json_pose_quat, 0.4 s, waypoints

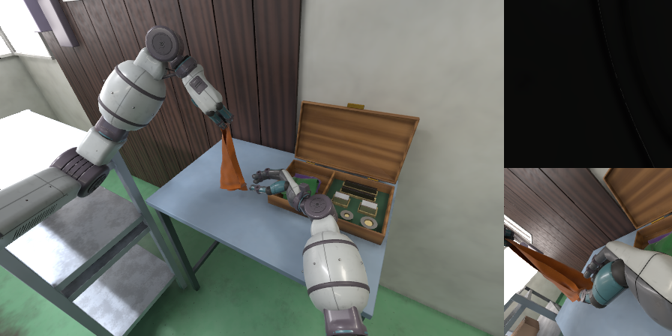R 810 44 1000, -30 94 -17, 95 31 0, 29, tips 21 34 153, 30 83 155, 6 83 155. L 800 143 1226, 52 -2 -86, 37 91 20, 0, tips 19 -55 152, 30 -66 155, 5 -57 153. Base. Camera 289 -304 1554, 65 45 -61, 52 -85 -8
{"right": {"position": [0.810, 0.044, 1.000], "rotation": [0.519, -0.450, -0.620, -0.380], "gripper": 0.029, "thumb": [0.021, 0.034, 0.153], "index": [0.030, 0.083, 0.155], "middle": [0.006, 0.083, 0.155]}, "left": {"position": [0.800, 0.143, 1.226], "rotation": [0.264, 0.210, 0.940, 0.049], "gripper": 0.000, "thumb": [0.019, -0.055, 0.152], "index": [0.030, -0.066, 0.155], "middle": [0.005, -0.057, 0.153]}, "base": [0.000, 0.000, 0.000]}

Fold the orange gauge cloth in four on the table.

{"right": {"position": [0.809, 0.048, 1.000], "gripper": 0.030, "thumb": [0.021, 0.033, 0.153], "middle": [0.006, 0.083, 0.154]}, "left": {"position": [0.800, 0.142, 1.226], "rotation": [0.263, 0.207, 0.941, 0.051], "thumb": [0.026, -0.087, 0.136], "index": [0.029, -0.041, 0.143], "middle": [0.007, -0.050, 0.148]}}
